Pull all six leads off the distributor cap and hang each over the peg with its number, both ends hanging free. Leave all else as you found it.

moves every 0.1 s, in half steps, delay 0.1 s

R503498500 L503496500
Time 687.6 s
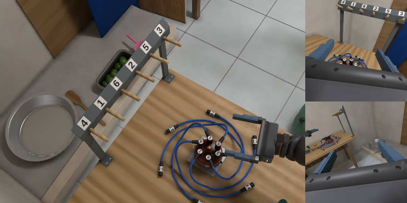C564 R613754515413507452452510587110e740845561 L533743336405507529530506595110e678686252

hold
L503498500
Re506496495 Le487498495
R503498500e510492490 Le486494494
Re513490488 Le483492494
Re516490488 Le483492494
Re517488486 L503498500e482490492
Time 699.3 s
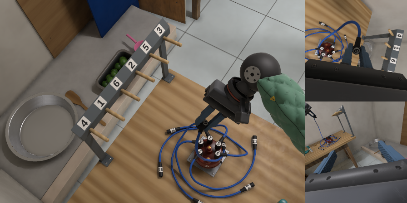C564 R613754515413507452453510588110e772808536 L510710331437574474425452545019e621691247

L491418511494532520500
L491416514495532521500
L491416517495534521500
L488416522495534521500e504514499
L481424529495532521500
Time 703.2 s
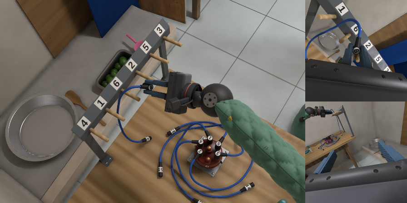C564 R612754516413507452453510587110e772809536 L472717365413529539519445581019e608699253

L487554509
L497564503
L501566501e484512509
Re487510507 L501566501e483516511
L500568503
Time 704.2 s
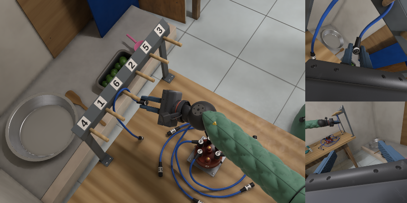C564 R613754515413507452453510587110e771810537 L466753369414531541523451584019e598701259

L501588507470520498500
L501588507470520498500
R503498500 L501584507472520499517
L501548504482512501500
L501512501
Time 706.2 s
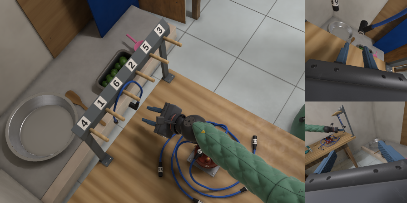C564 R612754516413507452452510587110e771810536 L467779369424545546540478589036e591699263

L548468469498474483500e526484481
L535472476498470480500e513486491
L532472478499468479500e510494493
L533470477499468479500
L536466474498468480500
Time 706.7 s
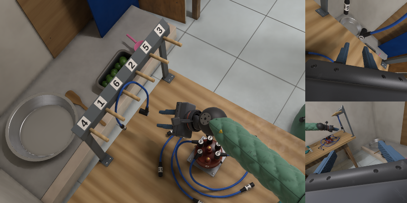C564 R613754516413507452453510587110e771810536 L479771361422556528516474595036e601696257

L536468474498468480500
L538472476498468480500
L541476473499466479500
L542480472498466480500
L545484472498468480500
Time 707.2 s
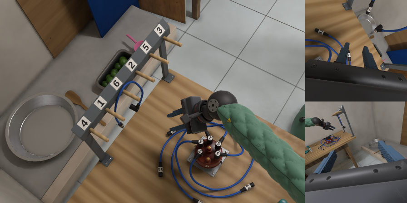C564 R613754515413507452453510587110e772810536 L489764354430571505481475595036e604695255

L548490469496468479497e496504501
L548494469498466480500e493506501
L548496472498466480500e493504504
L549496471499466479500
L551498469499466479500
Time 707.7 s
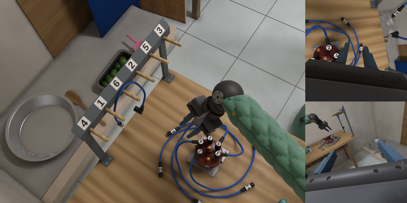C564 R613754515413507452453510588110e771810536 L502762346446583485450483585036e606695254

L552500471496466479500
L546504473498468480500
L532516476498470480500
L521528475498472483500
L509520486499484490500
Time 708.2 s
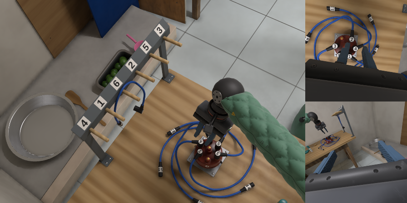C564 R613754515413507452453510588110e772810536 L514764338470591471425496566033e605694255

L503504494499494496500
L504496499500498500497
hold
L503496500500500500500
hold
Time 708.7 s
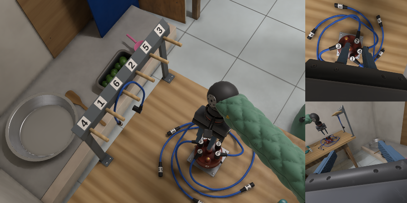C564 R613754515413507452453510587110e772810536 L515767336476592469420500560030e604694255

hold
hold
hold
L496520493e491506503
L491542487e490506504
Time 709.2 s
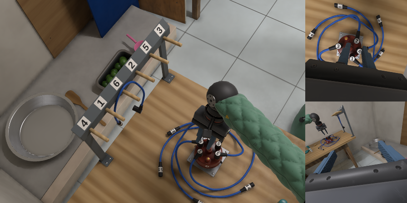C564 R613754515413507452453510587110e772810536 L514768336477592469420500560030e604694255

L489548485e488502505
L491540484e488500505
L495530488e490500504
L497520494e490500504
L499510496e491500503
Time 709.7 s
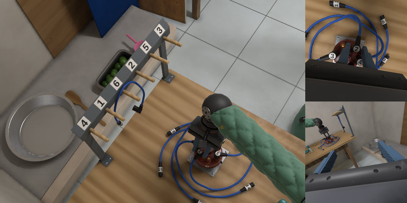C564 R613754515413507452453510587110e771810536 L511779332477592469420500560030e603695256

L500506497e493502504
hold
hold
L503496500500500500470
L503496500
hold
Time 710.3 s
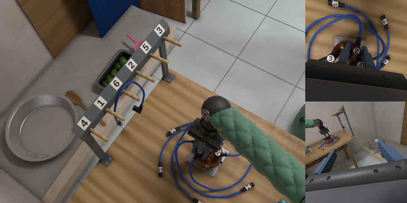C564 R613754515413507452453510587110e771810536 L511781332477592469420500560030e602695256

hold
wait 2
L503486500
L503474500
L503450500
L501424501501502504500
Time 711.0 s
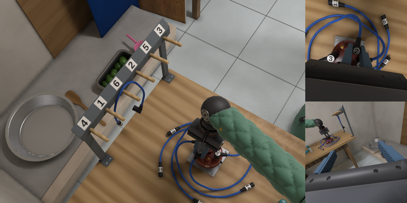C564 R612754515413507452453510588110e772810536 L511781332478592469420501560019e602695256

L500406503502508511500
L498402507504516519500e533504480
L494394511505520523500e539510480
L492390512506520524500e539508480
L494388514506520524500e536506483
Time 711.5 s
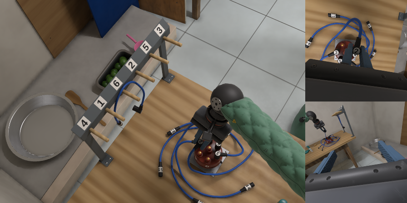C564 R613754516413507452453510588110e772810536 L510756333463590475427489568019e612695251

L495384515508522526500e533506486
L497382517506522527500e530508488
L497384517505520526500e523514489
Re497494500 L498384515506520524500e519512494
L497386517506520524500e516512493
